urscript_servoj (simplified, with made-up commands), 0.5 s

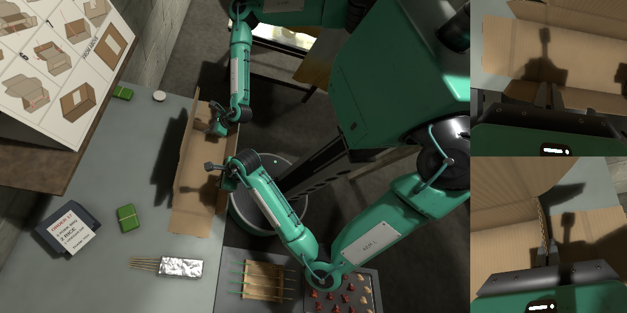R joints 58 33 -112 106 17 -75 116, 489 -161 18, 50 -15 -85, -29 -96 0, 3. L joints 25 28 -55 111 29 -92 41, 477 104 92, 21 -6 -98, -29 -96 -1, 9. Torso joints 802. Base. Camera 635 343 876, -26 -38 -88, -96 14 23
right: servoj([1.0077, 0.5826, -1.9519, 1.8479, 0.2992, -1.3118, 2.0289])
right: rq_move(249)
left: servoj([0.4420, 0.4892, -0.9574, 1.9402, 0.5012, -1.6098, 0.7229])
left: rq_move(234)
set_torso([0.802])
set_base([0.000, 0.000, 0.0000])

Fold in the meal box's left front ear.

right: servoj([0.9923, 0.5773, -1.9588, 1.8255, 0.2766, -1.2968, 2.0404])
right: rq_move(255)
left: servoj([0.1878, 0.8033, -0.8968, 2.1175, 0.3320, -1.2304, 0.7499])
left: rq_move(255)
set_torso([0.801])
set_base([0.000, 0.000, -0.0001])
